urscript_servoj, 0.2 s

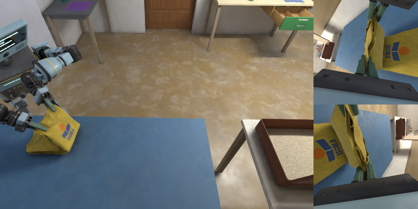R joints 133 20 -73 68 85 -60 -84, 739 -30 202, 54 54 -65, 48 44 76, 8. L joints 149 21 -94 101 55 -84 19, 650 58 206, 83 5 -56, -49 -42 -76, 7. Torso joints 238. Base. Camera 1507 26 1000, -47 45 -76, 69 72 0
servoj([2.3208, 0.3509, -1.2812, 1.1909, 1.4832, -1.0439, -1.4705]) # right
rq_move(237) # right
servoj([2.5931, 0.3681, -1.6363, 1.7599, 0.9524, -1.4676, 0.3283]) # left
rq_move(239) # left
set_torso([0.238])
set_base([0.000, 0.000, 0.0000])

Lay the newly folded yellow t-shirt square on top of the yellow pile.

servoj([2.2727, 0.4495, -1.2702, 1.3377, 1.4590, -0.9906, -1.4396]) # right
rq_move(241) # right
servoj([2.6023, 0.3149, -1.6759, 1.8052, 0.9099, -1.5216, 0.4228]) # left
rq_move(242) # left
set_base([0.000, 0.000, 0.0003])
